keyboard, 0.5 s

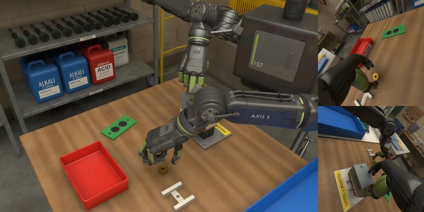R 114 480 716, 0 100 -1, -27 -1 -96, 48, tips 15 14 124, 24 76 125, 6 78 125, -10 40 62, -21 39 57. L 9 571 532, 1 100 0, 100 -1 -8, 46, tips 15 -16 124, 24 -77 125, 6 -77 126, -10 -40 66, -21 -39 60. Base. Camera 1416, 0 60 80, 100 0 0

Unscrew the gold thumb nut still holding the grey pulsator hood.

R> a21 w8 e5 x2 thumb 0 0 -1 index -1 1 1 ring 0 0 1
